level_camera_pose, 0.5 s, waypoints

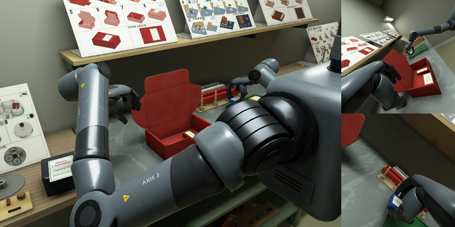R 279 476 1150, -14 98 16, -64 -21 74, 37, tips 17 19 123, 26 73 124, 6 73 124, -14 43 56. L -150 352 770, 18 94 30, -50 35 -79, 45, tips 17 -16 124, 26 -78 125, 6 -78 125, -13 -40 67. Base. Camera 555, -2 42 91, 100 5 0
R570619537486598516436479574037t500500500i500500500m500500500r500500500 L462588442518594530450535421045t500500500i500500500m500500500r500500500 B500500500

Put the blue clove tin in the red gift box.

R546615504480598506407479529023t502520495i499490498m500491497 L462588442518594530450535421046r500500499
